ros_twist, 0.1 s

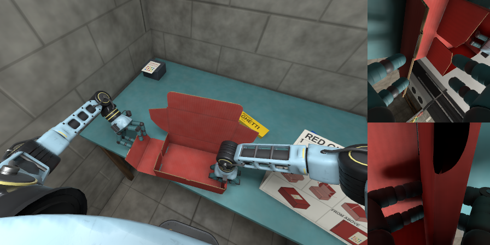R 384 -77 809, 0 -14 -99, 3 -99 14, 4, tips 19 -12 106, 19 7 107, -19 8 107, -19 -12 106. L 399 316 896, -22 -70 -68, 33 -71 62, 56, tips 19 36 119, 19 -36 119, -19 -36 118, -19 37 119. Base. Head 17 54. Camera 122 24 1512, 57 18 -81, 30 -95 0

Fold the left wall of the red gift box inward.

right_twist: {linear: {x: 0.000, y: 0.000, z: 0.000}, angular: {x: 0.00, y: 0.00, z: 0.00}}
right_gripper: {position: 0.000}
right_thumb: {thumb_x: 0.000, thumb_y: 0.000, thumb_z: 0.000}
right_index: {index_x: 0.000, index_y: 0.000, index_z: 0.000}
right_middle: {middle_x: 0.000, middle_y: 0.000, middle_z: 0.000}
right_ring: {ring_x: 0.000, ring_y: 0.000, ring_z: 0.000}
left_twist: {linear: {x: 0.003, y: -0.004, z: 0.000}, angular: {x: -0.04, y: 0.00, z: 0.05}}
left_gripper: {position: 0.056}
left_thumb: {thumb_x: 0.000, thumb_y: 0.000, thumb_z: 0.000}
left_index: {index_x: 0.000, index_y: 0.000, index_z: 0.000}
left_middle: {middle_x: 0.000, middle_y: 0.000, middle_z: 0.000}
left_ring: {ring_x: 0.000, ring_y: 0.000, ring_z: 0.000}
cmd_vel: {linear: {x: 0.000, y: 0.000}, angular: {z: 0.00}}
head: {pan: 0.00, tilt: 0.00}
